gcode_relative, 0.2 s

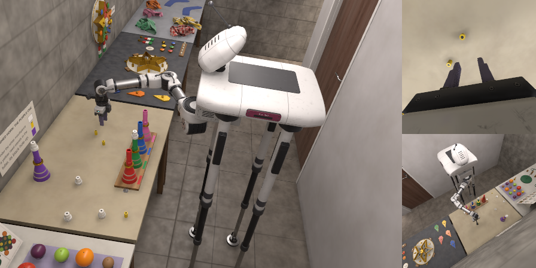R 757 -188 106, 0 0 -100, -6 -100 0, 40. Base. Camera 197 1242 1301, 0 -77 -63, -99 -10 12

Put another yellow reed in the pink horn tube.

G91 G1 X29.0 Y2.8 Z-19.6 A-0.4 B0.4 C-0.6 S39.8
